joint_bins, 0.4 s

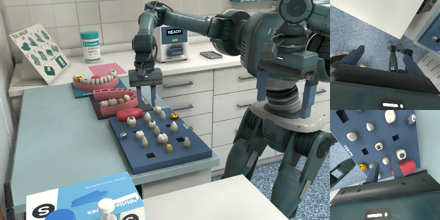R joints 109 38 -113 99 -76 78 -12, 474 -169 106, 0 0 -100, 93 -37 0, 34. L joints 120 67 -95 108 -72 108 -137, 391 329 251, 0 0 -100, 0 -100 0, 110. Torso joints 420. Base. Camera 953 765 530, -47 -79 -40, -85 52 -3

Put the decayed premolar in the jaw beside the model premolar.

122 109 127 120 127 121 109 79 128 128 128 128 128 128 128 255 127 128 128 128
